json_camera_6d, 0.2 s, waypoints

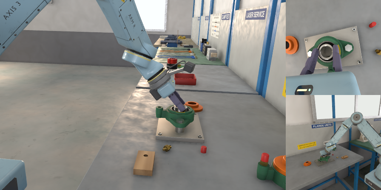R 111 34 741, 62 77 17, -12 31 -94, 39. Camera 313, 2 -96 -28
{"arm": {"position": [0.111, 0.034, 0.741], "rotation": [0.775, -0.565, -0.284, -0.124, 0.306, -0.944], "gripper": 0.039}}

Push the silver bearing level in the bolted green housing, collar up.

{"arm": {"position": [0.109, 0.033, 0.742], "rotation": [0.751, -0.598, -0.280, -0.123, 0.290, -0.949], "gripper": 0.033}}
